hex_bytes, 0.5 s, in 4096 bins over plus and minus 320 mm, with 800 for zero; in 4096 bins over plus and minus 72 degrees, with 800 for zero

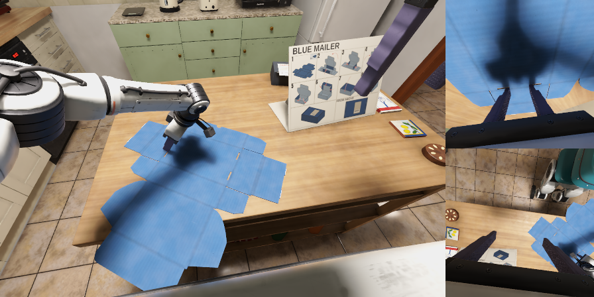R 303 163 271, 0 100 0, -99 0 -15, 128. L -191 492 422, -47 87 18, -35 1 -94, 51. Base. Head -9 52. Camera 1360, 0 78 62, 100 0 0

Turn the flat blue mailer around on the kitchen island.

8008008008008008000008178FF7F36A67FD5A8AD5800800800800800
